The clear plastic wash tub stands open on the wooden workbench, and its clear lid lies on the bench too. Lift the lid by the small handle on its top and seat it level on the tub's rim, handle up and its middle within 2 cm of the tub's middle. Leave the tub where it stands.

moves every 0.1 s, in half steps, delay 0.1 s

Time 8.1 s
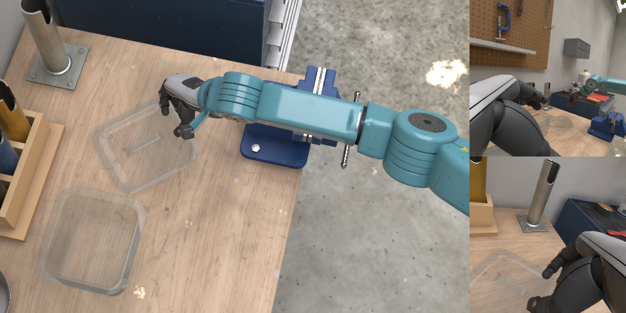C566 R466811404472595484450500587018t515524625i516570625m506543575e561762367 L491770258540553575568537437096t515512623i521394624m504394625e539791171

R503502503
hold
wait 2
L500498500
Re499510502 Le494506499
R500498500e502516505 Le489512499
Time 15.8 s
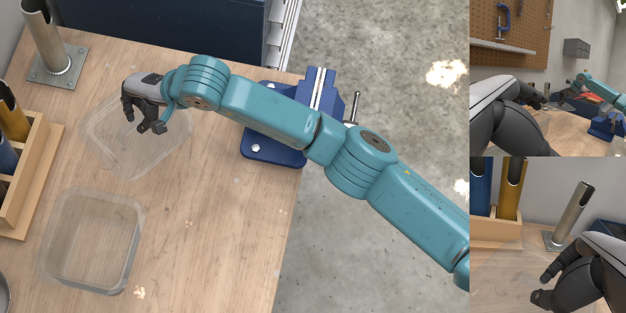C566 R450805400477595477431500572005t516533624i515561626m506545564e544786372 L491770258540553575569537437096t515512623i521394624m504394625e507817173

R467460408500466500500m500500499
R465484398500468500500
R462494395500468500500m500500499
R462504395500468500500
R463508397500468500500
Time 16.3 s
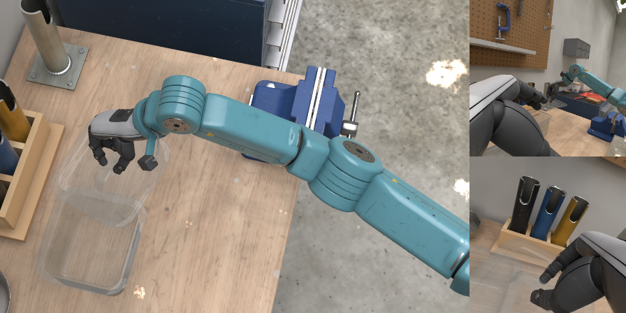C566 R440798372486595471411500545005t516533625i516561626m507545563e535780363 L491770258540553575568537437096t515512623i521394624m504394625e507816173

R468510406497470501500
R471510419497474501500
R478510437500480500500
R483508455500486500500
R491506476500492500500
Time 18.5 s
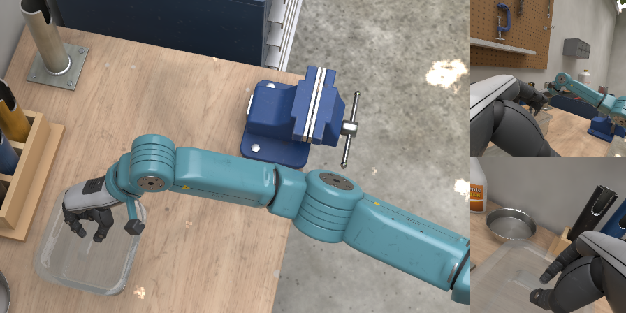C566 R433810351492594468403501526005t517533625i515561625m507545563e529786354 L491770258540553575569537437096t515512623i521394624m504394625e508816173

R502500501
R502500501
R502504501
R502506501
hold
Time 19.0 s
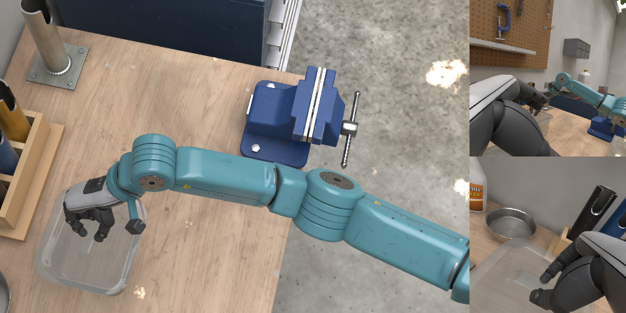C566 R433810352492594468403501526005t517533625i515561625m507545563e530786354 L491770258540553575568537437096t515512623i521394624m504394625e508816173

hold
hold
R498502499
R498500499
hold
R497500497
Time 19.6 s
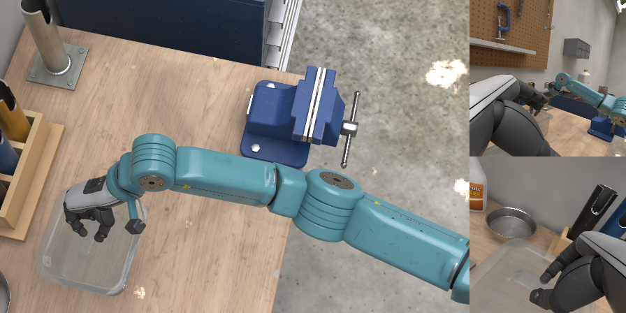C566 R433810352493594468404501526005t517533625i515561625m507545563e529786354 L491770258540553575569537437096t515512623i521394624m504394625e508816173

R497502497
R498506499
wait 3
Rt500506499i501494499
R498504499t500501500i500500501
Rt500499500i500501500
R498502499t500498500i500502500
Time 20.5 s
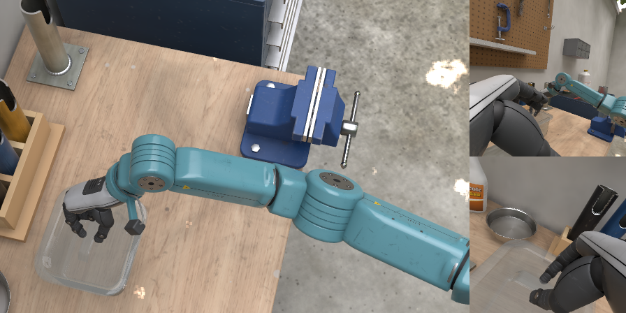C566 R433810351492594468403501526006t517532625i515561626m507545563e529786354 L492770258540553575568537437096t515512623i521394624m504394625e508816173

Ri500503499
R500498500t500497500
R500486500t500491499i500508499m500499504
R502470501t499485499i499513500
R510446498500500504500t499483499i500517500m500499508
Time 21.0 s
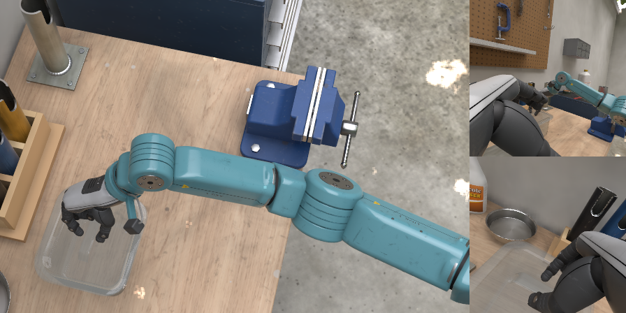C566 R433807351492594468403501526018t516524624i515570625m507544566e529784354 L491770258540553575569537437096t515512623i521394624m504394625e507816173

R519424498501502507500t499485500i500515500m500499507
R534412493501502512500i500509500m500500506e520498533
R549412489503500517500t500496500m500500504e529514542
R558428489503500517500t500499500
R558444489502500514500
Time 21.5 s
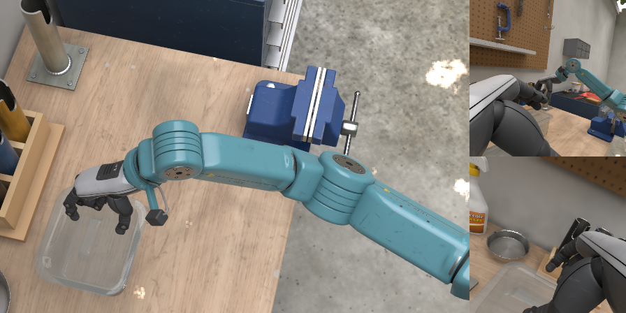C566 R443786349480594471404488527039t515509624i515584625m507543574e535785363 L491770258540553575568537437096t515512623i521394624m504394625e508816173

R548462491501498512500
R536476492500498509500
R520490496
hold
hold
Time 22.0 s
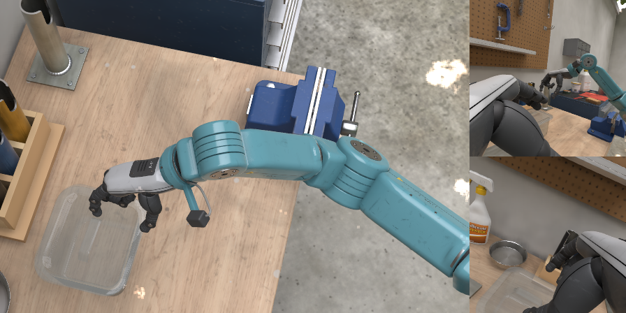C566 R450780348474592471405482526039t515509624i515584625m507543574e540787368 L491770258540553575568537437096t515512623i521394624m504394625e508816173

hold
hold
hold
hold
hold
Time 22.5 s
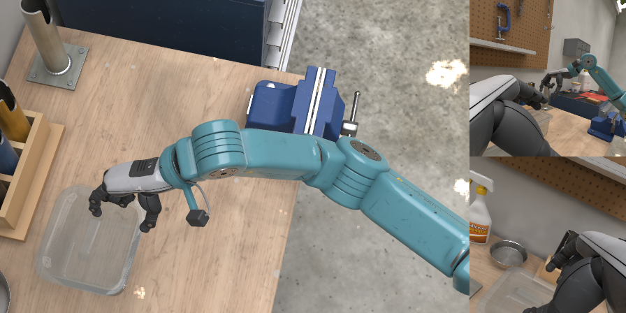C566 R450780348475592471405482526039t515509624i515584625m507543574e540787368 L491770258540553575568537437096t515512623i521394624m504394625e508816173

hold
hold
hold
hold
hold
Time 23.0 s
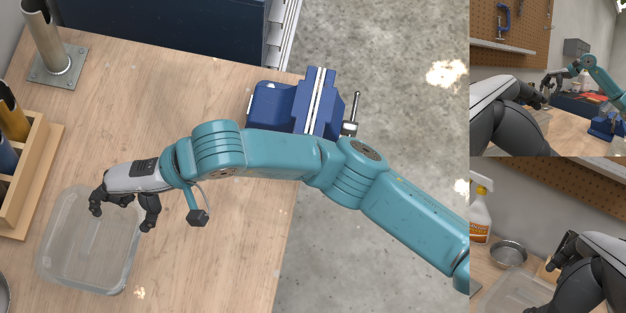C566 R450780348475592471405482526039t515509624i515584625m507543574e540787368 L491770258540553575568537437096t515512623i521394624m504394625e508816173

done
